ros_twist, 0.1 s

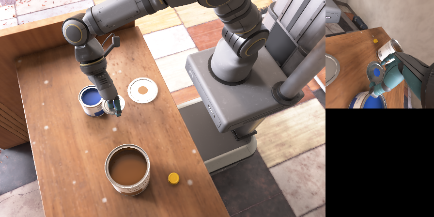R 471 31 92, 0 1 -100, -6 100 1, 39, tips 13 5 96, 13 76 97, 5 38 52. Camera 498 385 735, -21 -40 -89, -92 38 5

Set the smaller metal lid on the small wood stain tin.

twist: {linear: {x: 0.094, y: -0.111, z: -0.024}, angular: {x: 0.01, y: 0.01, z: 0.41}}
gripper: {position: 0.024}
thumb: {thumb_x: 0.000, thumb_y: 0.000, thumb_z: 0.000}
index: {index_x: 0.000, index_y: 0.000, index_z: 0.000}
middle: {middle_x: 0.000, middle_y: 0.000, middle_z: 0.000}
